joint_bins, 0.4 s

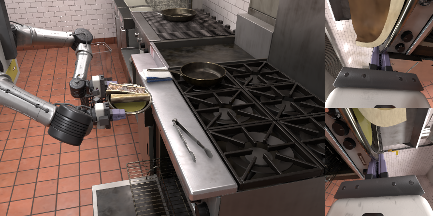R joints 78 42 -122 126 -30 -94 25, 502 -177 993, 100 -1 -2, 2 0 100, 4. L joints 76 29 -118 122 -25 -101 21, 502 97 993, 100 0 -3, -3 1 -100, 4. Torso joints 369. Base. Camera 411 -1247 1639, 20 84 -50, 97 -23 0

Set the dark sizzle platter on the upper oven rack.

83 128 140 114 93 126 126 0 80 131 141 114 88 132 118 0 129 128 128 128
